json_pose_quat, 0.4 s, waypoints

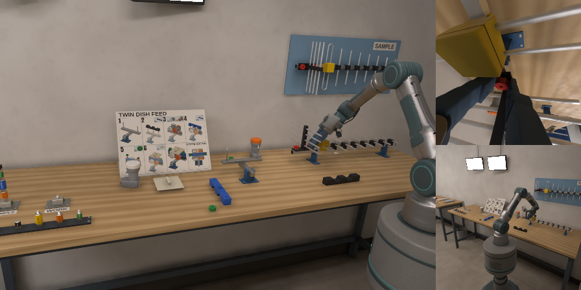R 638 -234 100, 46 36 -81, -63 78 -1, 25. Base. Camera -178 1232 631, 68 -66 -33, -68 -73 5
{"arm": {"position": [0.638, -0.234, 0.100], "rotation": [0.289, -0.318, 0.898, 0.096], "gripper": 0.025}, "base": [0.000, 0.000, 0.000]}

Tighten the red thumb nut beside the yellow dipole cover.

{"arm": {"position": [0.645, -0.228, 0.100], "rotation": [0.303, -0.127, 0.944, 0.042], "gripper": 0.036}}
